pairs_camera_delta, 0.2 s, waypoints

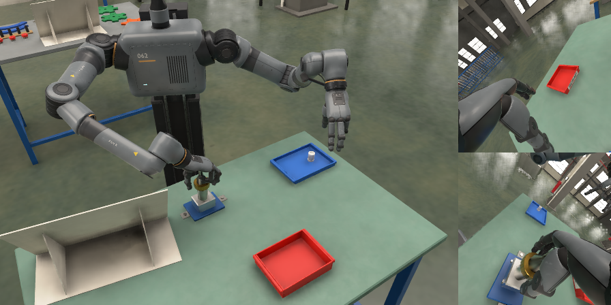R -92 100 1237, 1 79 62, 93 -24 29, 64, tips 17 6 124, 27 87 125, 6 87 125, -13 40 67. L 310 -53 1145, 4 79 61, -6 -61 79, 96, tips 17 13 122, 29 -106 123, 6 -107 125, -13 -40 67. Base. Camera 960, -3 -78 -62

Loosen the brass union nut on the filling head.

R: position x=+0 y=-2 z=+1 rotation rx=+0.1 ry=+17.2 rz=+13.0 grip=+1 thumb thumb_x=+0 thumb_y=+0 thumb_z=+0 index index_x=+0 index_y=+0 index_z=+0 middle middle_x=+0 middle_y=+0 middle_z=+0 ring ring_x=+0 ring_y=+0 ring_z=+0 | L: position x=+1 y=+0 z=+0 thumb thumb_x=+0 thumb_y=+0 thumb_z=+0 ring ring_x=+0 ring_y=+0 ring_z=+0 | base forward=+0 left=+0 turn_left=+0.0
